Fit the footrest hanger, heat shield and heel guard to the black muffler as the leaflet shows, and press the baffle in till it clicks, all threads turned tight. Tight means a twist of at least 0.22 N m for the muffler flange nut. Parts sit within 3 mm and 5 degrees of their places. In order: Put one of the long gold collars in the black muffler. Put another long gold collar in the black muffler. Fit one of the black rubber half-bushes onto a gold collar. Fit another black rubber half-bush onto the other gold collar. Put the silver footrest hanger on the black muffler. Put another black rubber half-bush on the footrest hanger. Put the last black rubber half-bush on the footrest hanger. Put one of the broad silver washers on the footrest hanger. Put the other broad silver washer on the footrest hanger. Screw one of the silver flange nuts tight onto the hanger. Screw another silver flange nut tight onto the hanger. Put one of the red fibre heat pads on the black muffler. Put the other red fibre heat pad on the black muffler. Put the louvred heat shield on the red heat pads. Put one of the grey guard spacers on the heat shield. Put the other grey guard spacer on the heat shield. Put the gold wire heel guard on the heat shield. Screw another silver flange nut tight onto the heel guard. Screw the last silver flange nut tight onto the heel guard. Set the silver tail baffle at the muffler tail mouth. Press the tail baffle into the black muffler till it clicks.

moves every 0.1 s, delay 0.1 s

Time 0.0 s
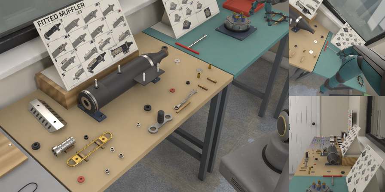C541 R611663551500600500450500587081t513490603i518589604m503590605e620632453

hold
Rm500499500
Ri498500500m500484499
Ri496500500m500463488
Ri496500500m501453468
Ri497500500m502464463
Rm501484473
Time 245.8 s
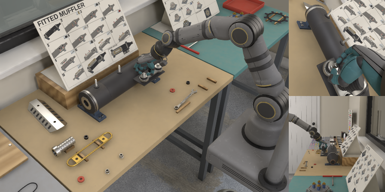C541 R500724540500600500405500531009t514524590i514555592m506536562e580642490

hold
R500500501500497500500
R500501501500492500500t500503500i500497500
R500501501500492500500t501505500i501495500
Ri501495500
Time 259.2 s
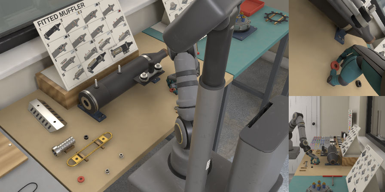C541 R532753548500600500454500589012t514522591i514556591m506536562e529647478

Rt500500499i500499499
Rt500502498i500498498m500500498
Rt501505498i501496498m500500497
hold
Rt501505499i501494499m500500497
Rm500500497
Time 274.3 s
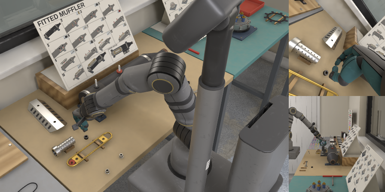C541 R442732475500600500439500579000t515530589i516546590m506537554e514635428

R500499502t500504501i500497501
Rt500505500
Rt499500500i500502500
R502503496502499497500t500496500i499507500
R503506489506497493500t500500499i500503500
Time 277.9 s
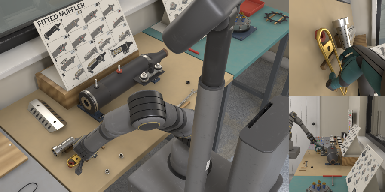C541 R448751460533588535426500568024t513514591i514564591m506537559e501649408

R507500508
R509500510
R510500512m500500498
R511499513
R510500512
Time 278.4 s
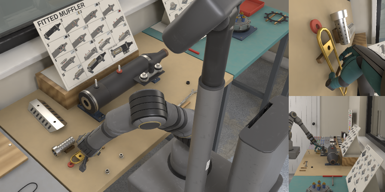C541 R451751464533588535427500568024t514514591i514564591m506537556e502648408

R507500508m500501498
hold
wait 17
Rt500504499i500496499
Rt500501500i500499500
R501499502t500499500i500501500
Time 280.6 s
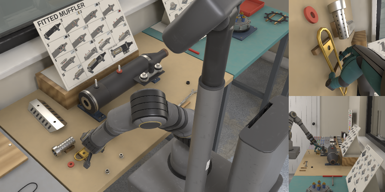C541 R454751466533588535427500568024t514514591i514564591m506538553e502648408

Rt499498500i500501500
Rt498498500i500502500
R500500501t498497500i500502500
Rt500495502i499505501m500499502
Rt501496501m500500505
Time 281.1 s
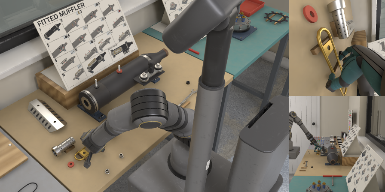C541 R454751467533588535427500568028t512512591i514567592m506538553e502648408

Rt501498501m500500505
Rm500500505
Rm499500504
Rm499499504
R500496501
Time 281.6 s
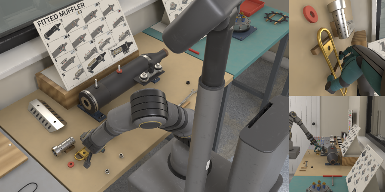C541 R454751467533588535427500568033t513508592i513571593m506537560e502648408

R500486501
R498478499498502501500t500504499i500496499
R492478492495505505500t500505498i500495499
R485484485493508509500i501495499
R480492480491510512500t500503499i500496499
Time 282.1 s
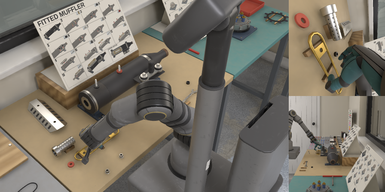C541 R453745466531589533428500570029t513511591i513568592m505536562e506643412

R478497477490512514500t500501500i500499500
R477500476489513514500t500503499i500497499m500500499
R477501476489512515500t500502500i500498500m500501500
R477501476488512515500t500501500
R478501477489511514500t500498501
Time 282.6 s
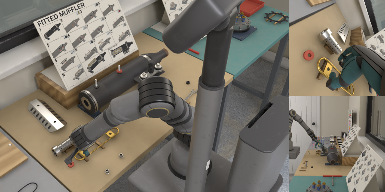C541 R442743455516598514442498582022t513515590i514563591m505536562e506643412

R482501481490510512500t500499500
R486501486493507509500t500502500i500497500m500500499
R492500492496504505500t500501500i500500501m500499500
Rt500502500i500498500
Rt501501500i500501500
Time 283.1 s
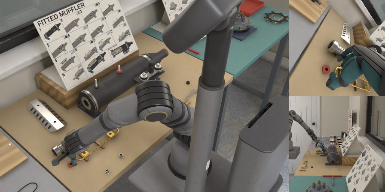C541 R434744446500600500454500589021t513515590i514561591m505537562e505644411

hold
hold
R501510502
R501520502
R501525501
R500522501
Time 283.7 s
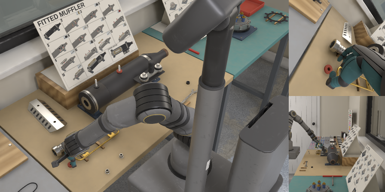C541 R434747446500600500454500589020t514517590i514562591m505536562e503646409

R500513501
R501506501
hold
Rt500503500i500497500
Rt500505500i500495500
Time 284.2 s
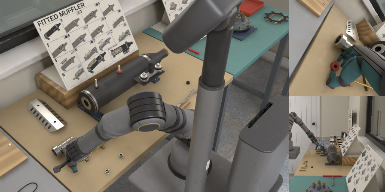C541 R434753446500600500454500589020t514517590i514562591m505536562e501650407

hold
Ri500496501
Rt500502500i500496501
Ri500496501
Rt501502500i501495500
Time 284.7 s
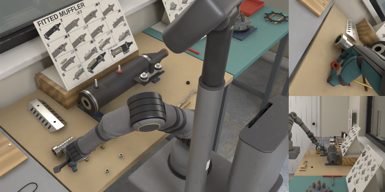C541 R434753446500600500454500589012t514522591i514556591m505536562e501650407

Rt500499500i500499500
Rt500501499i500498499m500501499
Rt500504498i500496498m501500498
Rt500506498i501495498m501500497
R500500501
Rt500502500i500497500m500500497
hold
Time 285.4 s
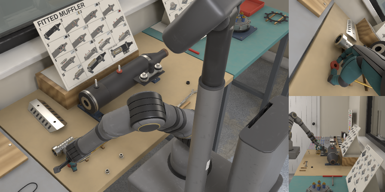C541 R434753446500600500454500589010t514523590i515554591m506536559e501650407

Rm500500498
Rt501503499m500500498
R500499501t501504498i501496498m500500498
R501492504i501495498m500500498
R502483509m500501498
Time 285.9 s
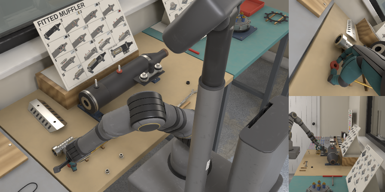C541 R434753446500600500454500589010t514523590i515554591m506536556e501649407

R505477524500499500500t499501499i500498499
R509474539500498500500m500501500
R511474550500497500500m500500501
R513474555500496500500t500502499i500497499
R513475555500496500500
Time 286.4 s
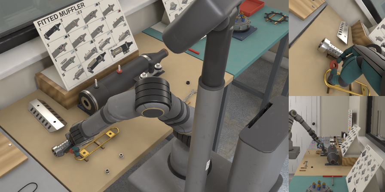C541 R437743457500600500452500588010t514523590i515554591m506537554e505643415

R513475555500497500500t501503499i501496499
R513474555500497500500i501495498m500500499
R513474556500497500500t500504498m500501498
R513474556500496500500t500505498i501494498
R513474555500497500500
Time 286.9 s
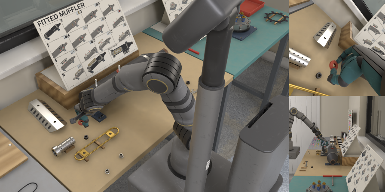C541 R443732482500600500447500585010t515523590i515554591m506537554e512636430

R513474555500497500500t500506498i501493498
R512475555500496500500t500504498i501495498
R512475555501496500500t500502499i501497499
R512475554501496500500m500499502
R512478548500497501500
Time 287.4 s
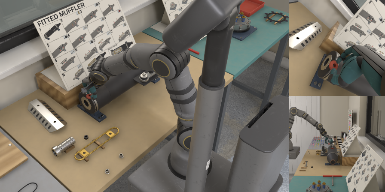C541 R448721507500600499443501582010t514523591i515554592m506538553e517634442

R510482540500497501500m500499502
R506489525
hold
R501498503t500503499i500497499
Rt500501501i499499501m500500507
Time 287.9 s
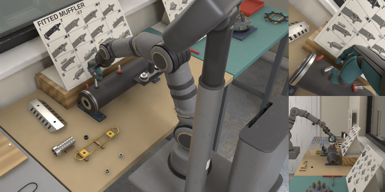C541 R452713522499600500440500580007t515525590i516551591m506537555e518635449

Rt500503501i500496501
Rt500503501i500496501
Rt500504500i501495500
Rt500504500i501495500
Rt500504500i501496500
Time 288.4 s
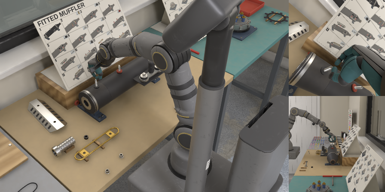C541 R452713522499600500440500580000t515529591i516546592m506537562e518635449

Rt500504500
Rt500504500
Rt500504500
Rt500500499i500498499
Rt500502498i500497498m500500499
Rm500500497
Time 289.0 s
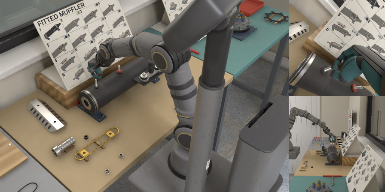C541 R452713522499600500440500580000t514533591i516543592m506537562e518635449

hold
Rt501502499
Rt510507500i499506504m499499504
Rt527517498i498537510m498508530
Rt536529490i502564500m496545546
